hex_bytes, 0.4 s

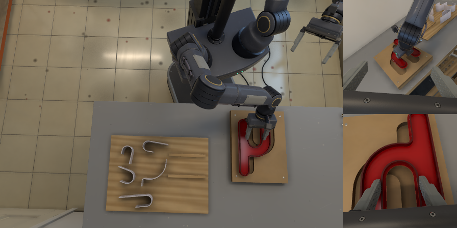R 380 1108 117, -2 79 -61, -100 0 3, 65. L 515 865 401, -44 41 -80, -69 42 60, 110. Base. Camera 1181, 0 98 19, 100 0 0

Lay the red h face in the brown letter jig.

76B6F78197FD80A8007F0800800800800800800000800800800
